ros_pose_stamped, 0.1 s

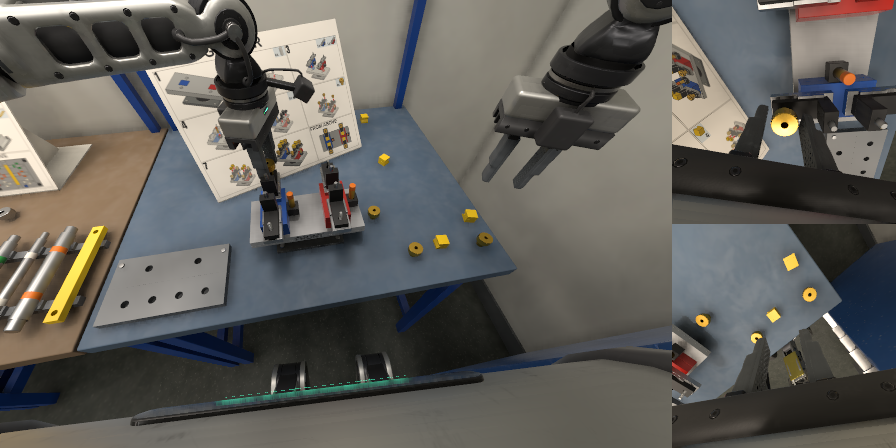R 345 -285 186, 0 1 -100, -41 -91 -1, 34. L 467 88 135, 0 0 -100, -97 23 0, 36. Base. Head -6 54. Camera 112 -7 423, 58 -6 -81, -10 -100 0
right_pose: {position: {x: 0.3451, y: -0.2851, z: 0.1865}, orientation: {x: -0.978, y: 0.211, z: 0.002, w: 0.003}}
right_gripper: {position: 0.0341}
left_pose: {position: {x: 0.4675, y: 0.0878, z: 0.1353}, orientation: {x: -0.621, y: 0.784, z: -0.001, w: 0.001}}
left_gripper: {position: 0.0356}
base: {forward: 0.0000, left: 0.0000, turn_left: 0.000}
head: {pan: -0.100, tilt: 0.949}

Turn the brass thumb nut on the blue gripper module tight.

right_pose: {position: {x: 0.3449, y: -0.2850, z: 0.1866}, orientation: {x: -0.978, y: 0.211, z: 0.002, w: 0.003}}
left_pose: {position: {x: 0.4675, y: 0.0878, z: 0.1355}, orientation: {x: -0.700, y: 0.714, z: 0.000, w: 0.001}}
left_gripper: {position: 0.0000}
base: {forward: 0.0001, left: 0.0000, turn_left: 0.000}
head: {pan: -0.100, tilt: 0.946}
